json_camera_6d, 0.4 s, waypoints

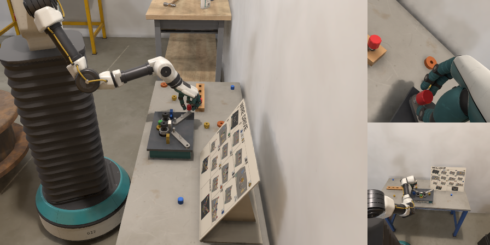R 23 -68 1509, 0 82 57, 100 -4 7, 22, tips 15 28 124, 24 67 125, 7 64 125, -10 42 56, -22 41 51. Base. Camera 1696, 0 -82 -57
{"arm": {"position": [0.023, -0.068, 1.509], "rotation": [-0.078, -0.569, 0.818, 0.997, -0.042, 0.065], "gripper": 0.022, "thumb": [0.015, 0.028, 0.124], "index": [0.024, 0.067, 0.125], "middle": [0.007, 0.064, 0.125], "ring": [-0.010, 0.042, 0.056], "little": [-0.022, 0.041, 0.051]}, "base": [0.000, 0.000, 0.000]}

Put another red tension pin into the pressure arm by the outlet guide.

{"arm": {"position": [0.024, -0.069, 1.509], "rotation": [-0.078, -0.569, 0.819, 0.997, -0.043, 0.065], "gripper": 0.029, "thumb": [0.015, 0.025, 0.124], "index": [0.023, 0.068, 0.125], "middle": [0.007, 0.069, 0.125], "ring": [-0.010, 0.042, 0.062], "little": [-0.022, 0.040, 0.056]}, "base": [0.000, 0.000, 0.000]}
